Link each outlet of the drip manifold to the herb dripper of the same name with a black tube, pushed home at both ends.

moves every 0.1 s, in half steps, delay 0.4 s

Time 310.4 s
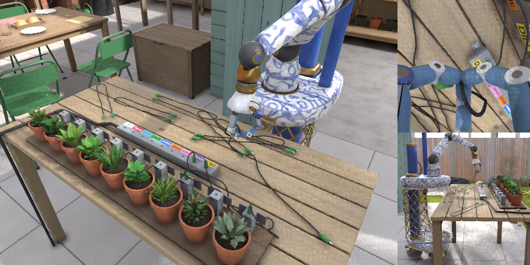C536 R529635436489598486402492520000t500488632i506502633m495503634e602540481

hold
hold
hold
hold
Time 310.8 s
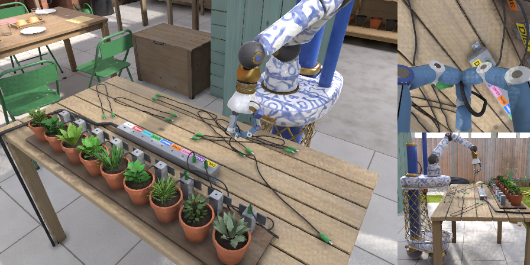C536 R529635436489598486402492520000t500488632i506502633m495503634e602540481

hold
hold
hold
hold
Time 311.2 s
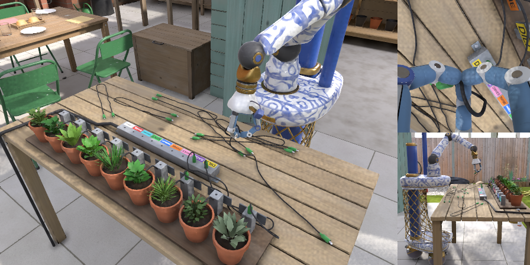C536 R529635436489598486402492520000t500488632i506502633m495503634e602540481

hold
R480502507
R456506517497500502500
R425510529490504510500
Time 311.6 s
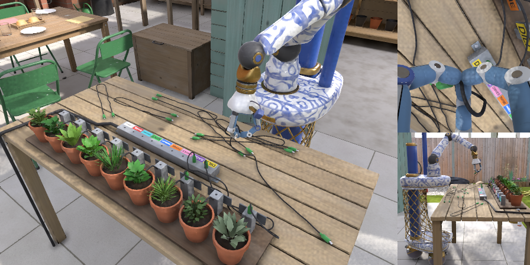C536 R529635436489598486402492520000t500488632i506502633m495503634e602540481

R403512540483506517500
R394512541478506521500e439484514
R393514543473508524500e429480521
R394518541470508527500e416478533
